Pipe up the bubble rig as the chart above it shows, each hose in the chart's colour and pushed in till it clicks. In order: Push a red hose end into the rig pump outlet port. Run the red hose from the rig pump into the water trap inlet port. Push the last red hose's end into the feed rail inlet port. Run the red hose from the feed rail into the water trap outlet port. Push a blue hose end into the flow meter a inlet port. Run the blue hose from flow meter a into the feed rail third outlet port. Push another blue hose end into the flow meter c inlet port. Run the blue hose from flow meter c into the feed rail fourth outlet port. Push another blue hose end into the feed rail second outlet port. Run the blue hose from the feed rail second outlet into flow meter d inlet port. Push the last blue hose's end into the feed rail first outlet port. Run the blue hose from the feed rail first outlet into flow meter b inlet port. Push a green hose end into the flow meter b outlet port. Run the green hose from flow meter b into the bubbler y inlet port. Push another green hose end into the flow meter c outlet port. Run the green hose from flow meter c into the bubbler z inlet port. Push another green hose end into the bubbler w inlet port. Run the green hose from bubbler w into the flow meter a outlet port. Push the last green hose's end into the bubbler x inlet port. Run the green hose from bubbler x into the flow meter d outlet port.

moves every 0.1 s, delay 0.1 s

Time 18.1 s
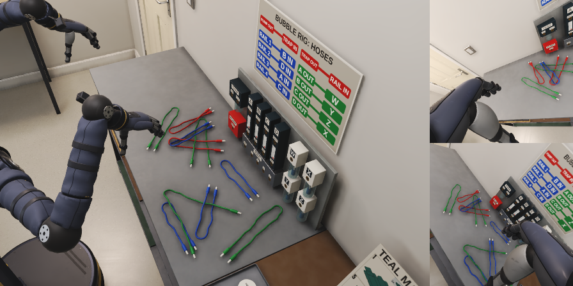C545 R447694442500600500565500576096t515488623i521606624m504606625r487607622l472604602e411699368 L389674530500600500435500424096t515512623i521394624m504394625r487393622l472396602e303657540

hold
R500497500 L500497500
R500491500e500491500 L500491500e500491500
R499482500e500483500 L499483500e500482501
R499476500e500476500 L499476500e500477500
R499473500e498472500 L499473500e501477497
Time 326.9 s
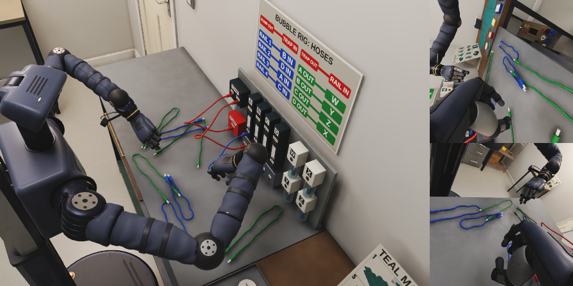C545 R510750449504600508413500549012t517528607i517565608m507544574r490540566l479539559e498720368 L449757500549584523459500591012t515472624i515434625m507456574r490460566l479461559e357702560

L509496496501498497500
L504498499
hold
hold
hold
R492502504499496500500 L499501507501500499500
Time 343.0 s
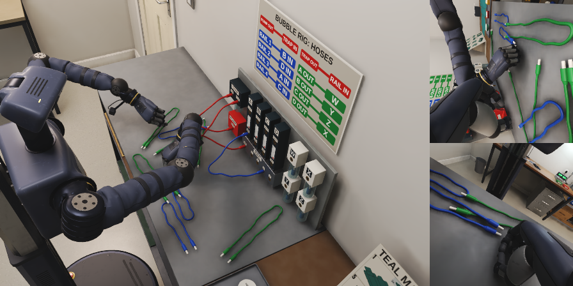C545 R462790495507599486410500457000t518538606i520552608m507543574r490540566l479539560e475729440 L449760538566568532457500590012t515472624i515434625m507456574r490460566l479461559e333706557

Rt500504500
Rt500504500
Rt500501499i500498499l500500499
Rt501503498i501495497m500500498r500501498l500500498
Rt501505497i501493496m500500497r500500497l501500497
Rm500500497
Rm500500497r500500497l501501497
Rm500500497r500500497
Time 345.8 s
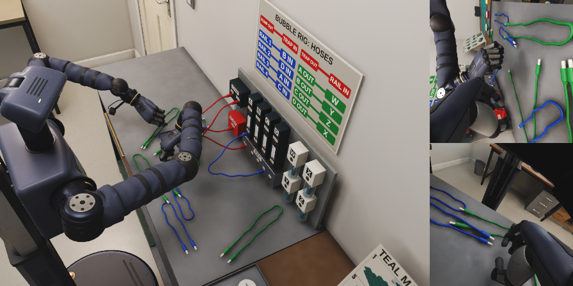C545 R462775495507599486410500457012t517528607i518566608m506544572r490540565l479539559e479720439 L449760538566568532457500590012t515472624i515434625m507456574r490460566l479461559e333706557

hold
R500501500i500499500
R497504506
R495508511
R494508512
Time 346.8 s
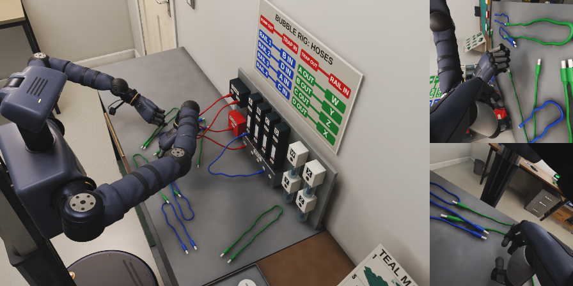C545 R460779500507599486410500457011t517528606i518566608m506543575r490540566l479539560e473721445 L449760538566568532457500590012t515472624i515434625m507456574r490460566l479461559e333706557

R503500492501500500500
R506500483502500501500t500503499i500497499m500500499r500500499l500500499
R511500473502500501500t500501500i499500500m500501500r500500501
R513499466502500502500t500502499i500498499m500500499r499500500e529502463
R515500460503500502500t500500501i500500501m500500501r500500501e531501456
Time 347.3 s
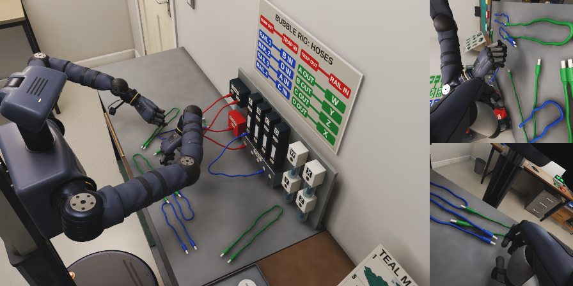C545 R463779492506599488410500457010t517530606i518565607m506543574r490540566l479539559e480723437 L449760538566568532457500590012t515472624i515434625m507456574r490460566l479461559e333706557

R516500456504500502500l500500501e530501451
R517500455504500502500e526501449
R518499455503500502500
R517500455503500502500
R516500456503500502500
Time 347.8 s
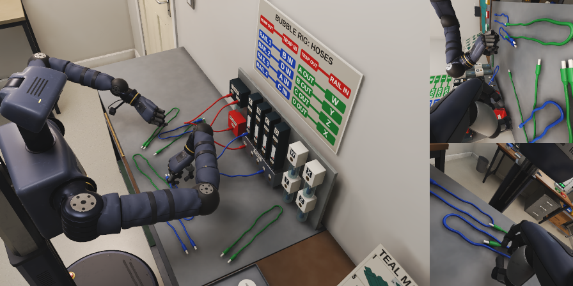C545 R472778469503600495410501457009t517530607i518565608m506543575r490540566l479539560e495723411 L449760538566568532457500590012t515472624i515434625m507456574r490460566l479461559e333706557

R514500462502499502500
R512500469502499502500
R508500478e503496477
R505500486
R503500494500500500500
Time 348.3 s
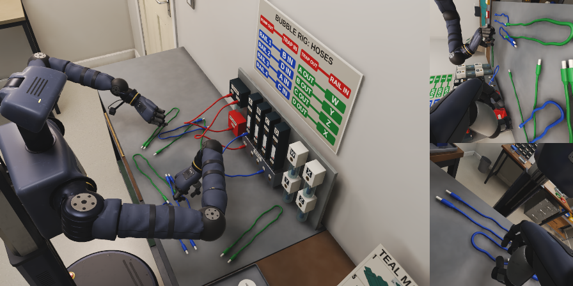C545 R479778452500600500410500457009t517530607i518565608m506543575r490540566l479539560e499723390 L449760538566568532457500590012t515472624i515434625m507456574r490460566l479461559e333706557

hold
hold
hold
R501504496i500499499
R503509493t500503499i500496498m500500499r500500499l500500499
R505516489t500500499i500499500
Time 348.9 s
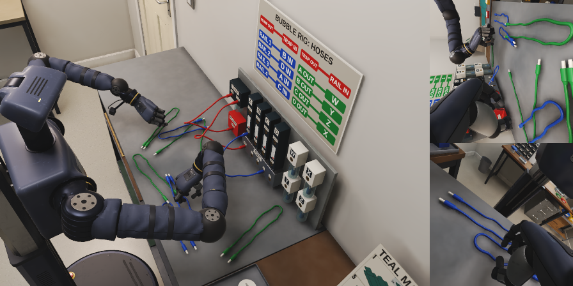C545 R479779451500600500410500456009t517530607i518565608m506543575r490540566l479539560e500723388 L449760538566568532457500590012t515472624i515434625m507456574r490460566l479461559e333706557

R506519488t500502499i500498499
R504519492t500500501i500500501
R501517496t500500501m500501501
R500512499r500500501l500500501
R500506500
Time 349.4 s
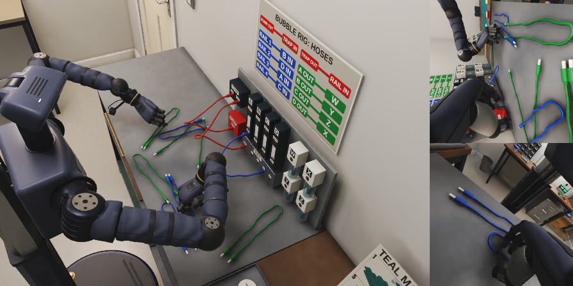C545 R482789446500600500410500457007t517531607i518563608m506543574r490540566l478539559e499727385 L449760538566568532457500590012t515472624i515434625m507456574r490460566l479461559e333706557

R500502500
hold
hold
Rt500504500i500496500
Rt500505500i500495500
hold
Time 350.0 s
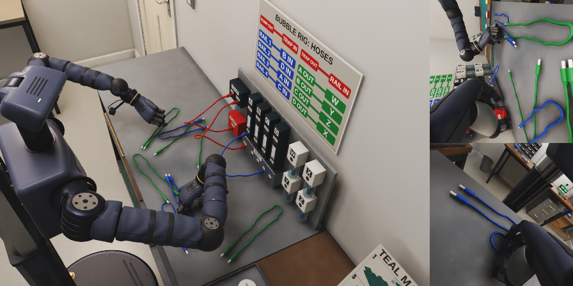C545 R481790446500600500410500456005t517533607i518561608m506544575r490540566l478539560e498728385 L449760538566568532457500590012t515472624i515434625m507456574r490460566l479461559e333706557

Ri501495500
Ri500495500
Rt500501500i500495500
Rt500502500i500495500
Rt500503500
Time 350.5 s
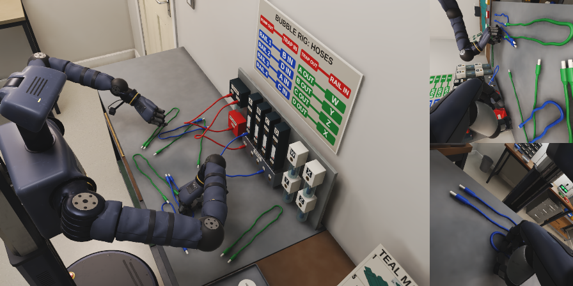C545 R481790447500600500410500457000t517536607i519555608m506544575r490540566l478539560e498728385 L449760538566568532457500590012t515472624i515434625m507456574r490460566l479461559e333706557

Rt500504500i501495500
Rt500505499i501495499
Rt500501499i500499499
Rt500504497i500496497m500500499r500500499l501500499
Rt500507496i501494496m500500497r500500497l501500497
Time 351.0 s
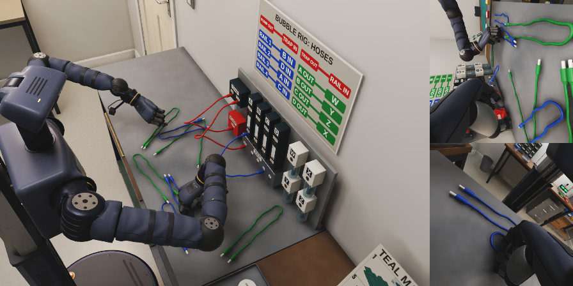C545 R481790447500600500410500457000t518537608i519554609m506544575r490540566l478539560e498728385 L449760538566568532457500590012t515472624i515434625m507456574r490460566l479461559e333706557

Rt501508496i502492496
Rm500500497r500500497l501500497
Rm500500497r500500497l501500497
Rm500500497r500500497
Rm500500497r500500497l500500498
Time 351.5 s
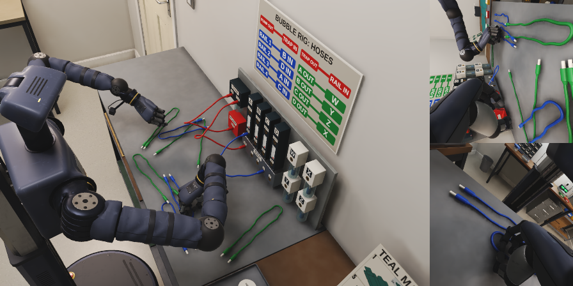C545 R481790447500600500410500457000t519538607i521553608m506544570r491540562l479539556e498728385 L449760538566568532457500590012t515472624i515434625m507456574r490460566l479461559e333706557

Rm500500497r499500497l500500498
Rm500500497l500501498
Rm500500497r500501498l500501498
R500498500m500500497r500501498
R500495500l500501499
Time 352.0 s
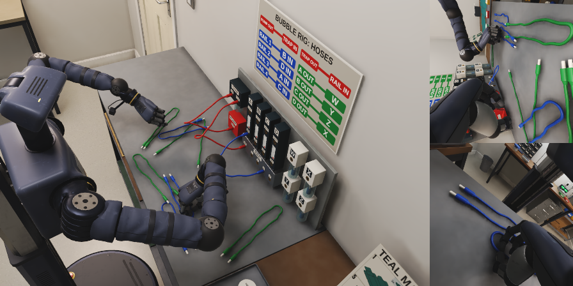C545 R481790447500600500410500456000t519537607i521553608m506544565r490540558l479540552e498728385 L449760538566568532457500590012t515472624i515434625m507456574r490460566l479461559e333706557

R501491500m500501498r500501499
R500487499l500501499
R500484500r500502499l500501499
R500485500
R500491500
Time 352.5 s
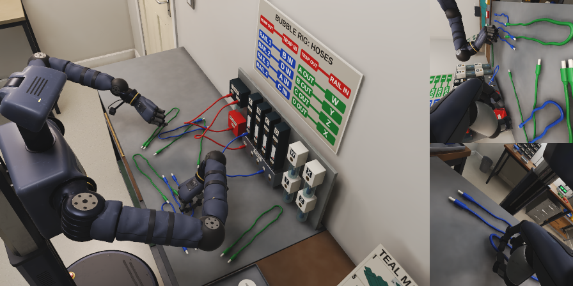C545 R482784447500600500410500457000t519537607i521553609m506545563r490542556l478542551e499725384 L449760538566568532457500590012t515472624i515434625m507456574r490460566l479461559e333706557

hold
hold
R500500500r499501500
hold
hold
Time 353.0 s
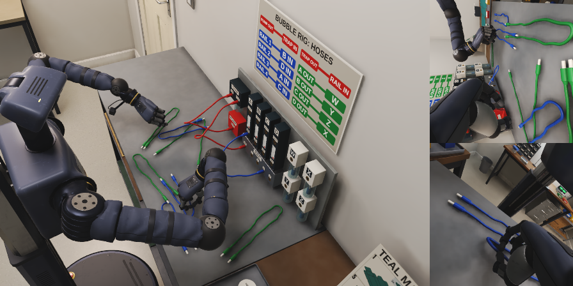C545 R482782447500600500410500457000t519537607i521553609m506545563r490543556l478542551e499725384 L449760538566568532457500590012t515472624i515434625m507456574r490460566l479461559e333706557

hold
hold
R497496506i499493496e501496505
R494492512t499503497i499498497m500499504r500498502l501499502e501495510
R494492513t499496500i498507499m500498507r501496505l501498505e501495511
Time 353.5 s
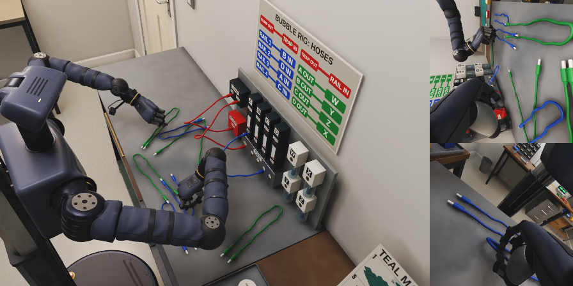C545 R481782447500600500410500457000t519538607i520553609m506545563r490543556l478542551e499724385 L449760538566568532457500590012t515472624i515434625m507456574r490460566l479461559e333706557

R496494510t499492499i498511499m500499507r500498508l501498507e500498508
R497497505t499491500i498511500m500500506l500499506
Rt500495500i499506500m500500505r500500504
R500500499m500500502r500500502l500500502
Rm500500502
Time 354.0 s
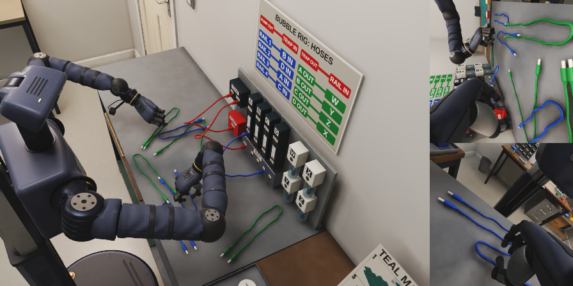C545 R479779452500600500410500457010t518529607i517565608m506543573r490540565l478539559e499723389 L449760538566568532457500590012t515472624i515434625m507456574r490460566l479461559e333706557

Ri500499500r500500501
hold
hold
hold
R502502498500503500500t500501500
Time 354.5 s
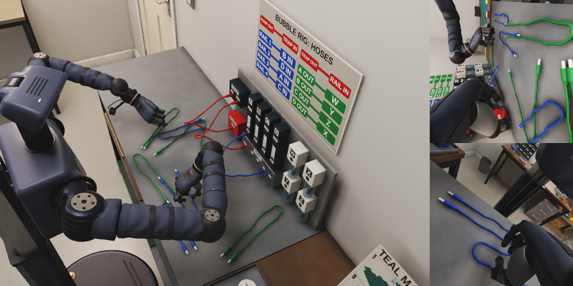C545 R479779452500600500410500457010t518529607i518564608m506543574r490540566l478539560e499723389 L449760538566568532457500590012t515472624i515434625m507456574r490460566l479461559e333706557

R505505496500506500500t500504499i501497499m500500499r500500499l500500499
R508508494500508500500t500501499i500499499m500501500r500500499l501500500
R510509492500510500500t500503499i500497499m500500499r500500499l501500499
R512510491500512500500t500498501i500501501m500500501r500500501l500500501
R511512491500513500500t500501500i500499500m499500500r500501500l500499500
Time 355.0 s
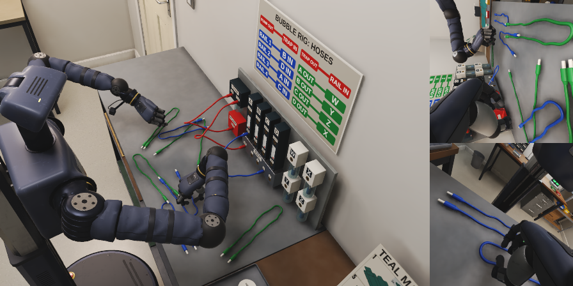C545 R482782449500600500406500467007t518532606i518563607m506544574r490540565l479539559e499724385 L449760538566568532457500590012t515472624i515434625m507456574r490460566l479461559e333706557

R508515493500509500500t500499501i500501501m500500501r500500501l500500501
R504517497501505500500
R501514499t500499500
R500508500
R500503500
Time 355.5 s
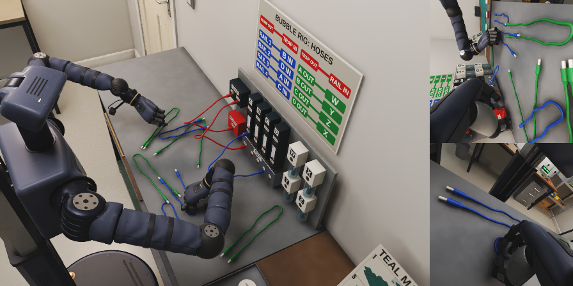C545 R486789447500600500402500481008t518531607i518563608m506543574r490540566l479539560e498728379 L449760538566568532457500590012t515472624i515434625m507456574r490460566l479461559e333706557

hold
hold
Rt500504500i500496500
Rt500505500i500495500
hold
Ri500500499
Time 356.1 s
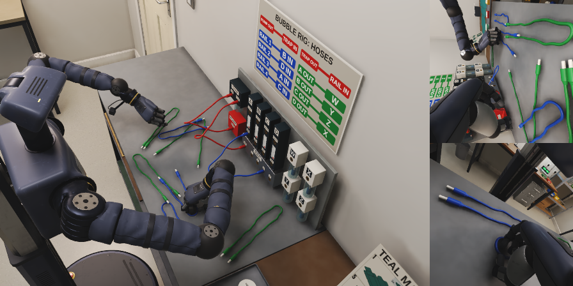C545 R486790446499600500402499481004t518534606i518562608m507543574r490540566l479539560e498728380 L449760538566568532457500590012t515472624i515434625m507456574r490460566l479461559e333706557

Ri500500499
Rt500502500
Rt500498500i500498500
Rt500500499i501496499m500500498r500500498l500500498
Rt500503497i501493497m500500497r500500497
Rm500500497r500500497l501500497
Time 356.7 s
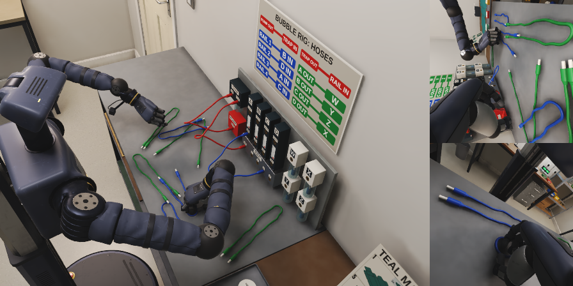C545 R486790446499600500402499481003t518535606i518563608m507543574r490540566l479539560e498728380 L449760538566568532457500590012t515472624i515434625m507456574r490460566l479461559e333706557

Rt501504498m500500497r500500497
Ri501497499m500500497r500500497l501501497
Rt500502500i500498500m500500497r500500497
Rt500502500i500498500m500500497r500500497l500500498
Rt500503500i500497500m500500497r500500497l500500498
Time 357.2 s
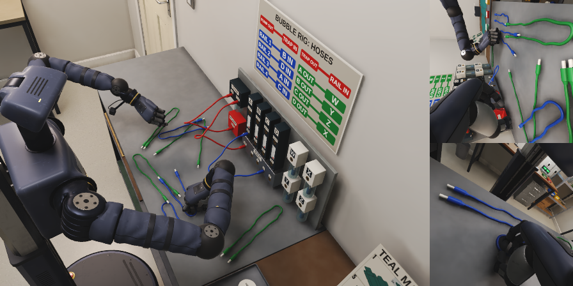C545 R486790447500600500402500481000t518539604i519556605m507543569r490540561l479540555e498728380 L449760538566568532457500590012t515472624i515434625m507456574r490460566l479461559e333706557

Rm500500497l500500498
Rt501504499i501496499m500500497r500501498l500501498
R500498500m500501498l500501498
R500494500m500501498
R500490500t500505498i500495498m500501499r499501499l500501499
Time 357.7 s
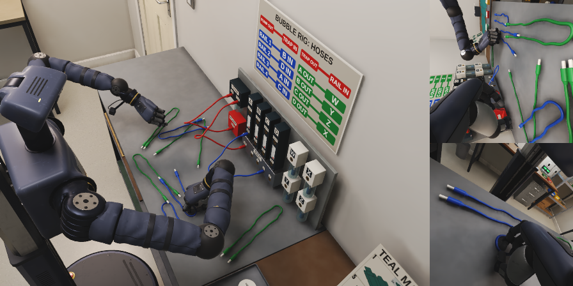C545 R486789447500600500402500481000t518540605i519556607m507544564r490541557l478541552e498727379 L449760538566568532457500590012t515472624i515434625m507456574r490460566l479461559e333706557

R500487500e503490501
R500485500i501495498r500501499e503490500
R500485500r500502499
R500491500
R500496500t501506497i501495497
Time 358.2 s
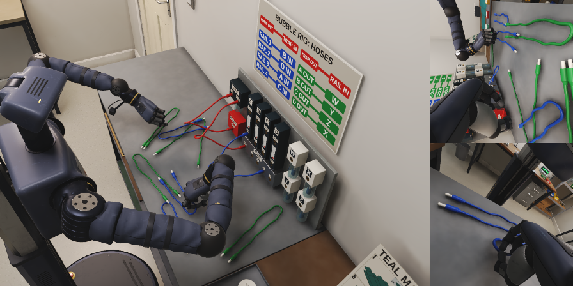C545 R486783447500600500402500481000t518540606i519555607m507545563r490542556l478542551e499724379 L449760538566568532457500590012t515472624i515434625m507456574r490460566l479461559e333706557

hold
hold
hold
hold
hold
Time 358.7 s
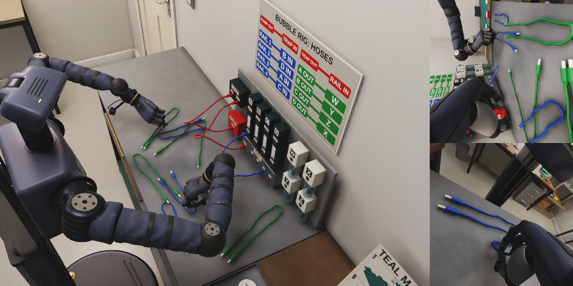C545 R486782447500600500402500481000t518540606i519555608m507545563r490543556l478542551e499724379 L449760538566568532457500590012t515472624i515434625m507456574r490460566l479461559e333706557

hold
hold
R499497506t501505497
R498493512t500501499i500499499m500500503r500499502l500499501
R497491514t500494501i499505500m500500506r500498506l501498505
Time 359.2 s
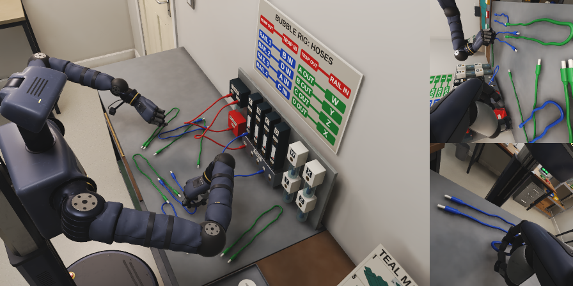C545 R486781448500600500402500481000t518540606i519555608m507545563r490543556l478542551e500724381 L449760538566568532457500590012t515472624i515434625m507456574r490460566l479461559e333706557

R497493511t500490501i499509500m499499510r500499506l501497506
Ri499508501r500499504l501499506
R500499501m500499504r500500502
Rm500500502r500500502l500500502
Rr500500502
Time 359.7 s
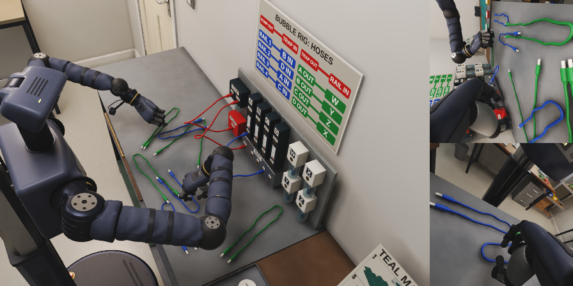C545 R485779452500600500402500481009t518530607i518564608m506543573r490541563l479539558e500723384 L449760538566568532457500590012t515472624i515434625m507456574r490460566l479461559e333706557

Rr500500502l500500501
hold
Rr500499501
Rr500499501
Rt500501500i500499500
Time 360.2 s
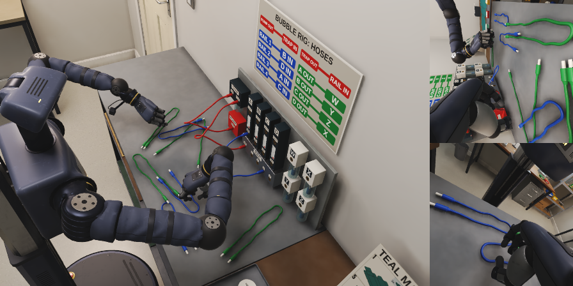C545 R485779452500600500402500481009t518530607i518564608m506543574r490541565l478539560e500723384 L449760538566568532457500590012t515472624i515434625m507456574r490460566l479461559e333706557

R501502498500503500500
R501504497500506500500
R501505495500509500500
R501507494500511500500
R501508493500512500500
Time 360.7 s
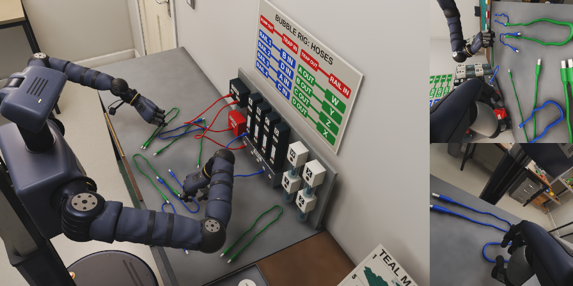C545 R485781450500600500400500491008t518531607i518564608m506543574r490540566l479539560e499724379 L449760538566568532457500590012t515472624i515434625m507456574r490460566l479461559e333706557

R501508493500513500500
R502508493500514500500
R502510493500512500500
R501513496500507500500e498502491
R500516498500504500500e499502498
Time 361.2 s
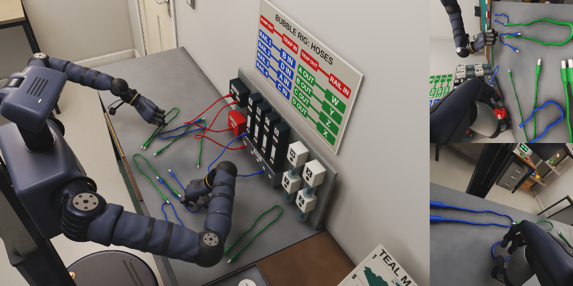C545 R486785447500600500401500512008t518531607i518563608m506543574r490540566l479539560e498726372 L449760538566568532457500590012t515472624i515434625m507456574r490460566l479461559e333706557

R500512500e499503499
R500507500
hold
hold
Ri499500501
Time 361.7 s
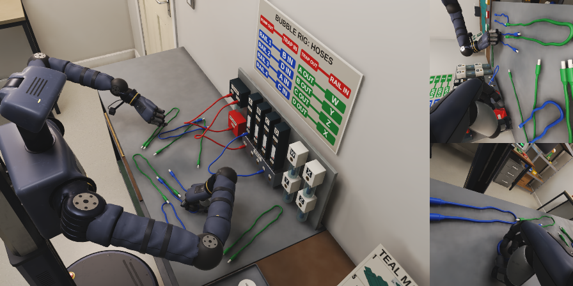C545 R486789447499600500401499516008t518531607i518563607m506543574r490540566l479539560e498727371 L449760538566568532457500590012t515472624i515434625m507456574r490460566l479461559e333706557

hold
Rt500504500i500496501
Rt500505500
Ri501495501
Ri500501500
Rt500503499
hold
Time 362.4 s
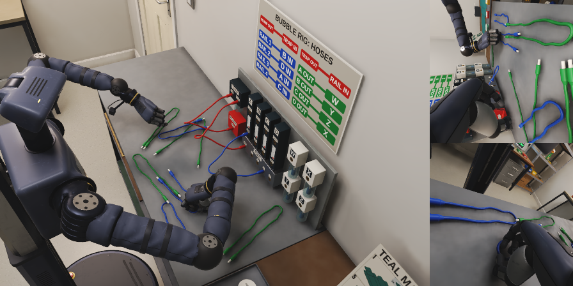C545 R486789447499600500401499516004t517534607i518562609m506543574r490540566l479539560e498727371 L449760538566568532457500590012t515472624i515434625m507456574r490460566l479461559e333706557

Rt500499498i500497499m500500499
Rt501501498i501494498m500500497r500500498l500500498
Rt501504497i501492497r500500497l501500497
Rm500500497r500500497
Rm500500497r500500497l501501497
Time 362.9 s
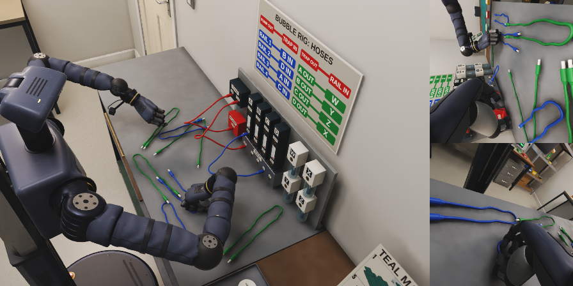C545 R486789447499600500401499516003t518534606i518561607m506544572r490540564l479539558e498727371 L449760538566568532457500590012t515472624i515434625m507456574r490460566l479461559e333706557

Rm500500497r500500497
Rm500500497r500500497l500500498
Rm500500497r500500497l500500498
Rt500504498m500500497l500500498
Rm500500497r500501498l500501498
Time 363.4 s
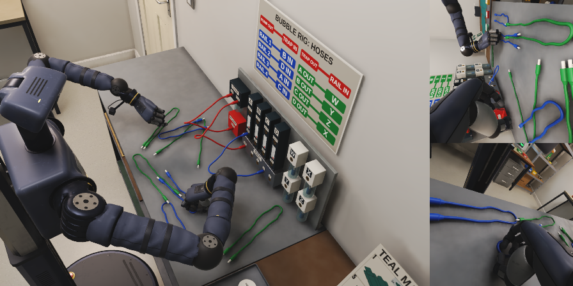C545 R486790447499600500401499516001t518536605i518560607m506544567r490540559l479540554e498727371 L449760538566568532457500590012t515472624i515434625m507456574r490460566l479461559e333706557

R502501499m500500497r500501498l500501498
R502499499i501494498m500501498
R501495499r499501499l500501499
R500490500m500501499
R500486500t501503499i501497499r500501499
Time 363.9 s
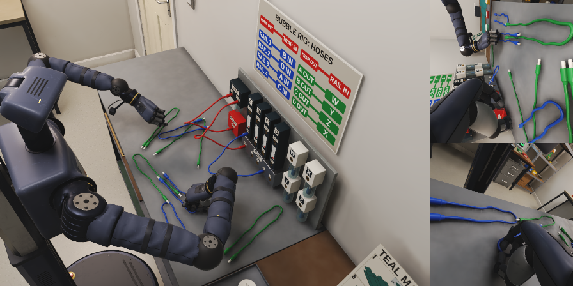C545 R486789447500600500401500516000t518538604i519556606m506544563r490541557l478541551e498727371 L449760538566568532457500590012t515472624i515434625m507456574r490460566l479461559e333706557

R500484500r500502499
R500486500t501503499
R500492500i500496499
Rt501504500
hold
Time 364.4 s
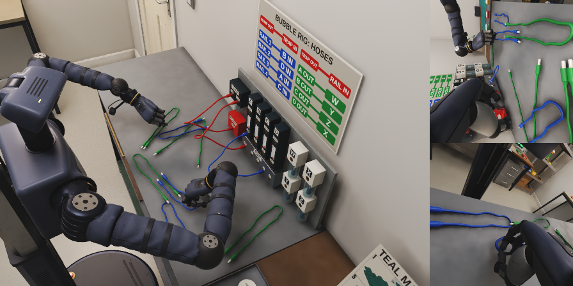C545 R486782447500600500401500515000t518538604i519556606m506545563r490543556l478542551e498724370 L449760538566568532457500590012t515472624i515434625m507456574r490460566l479461559e333706557

Rt501505499i501496498
Ri501495497
hold
hold
R499494502500501500500
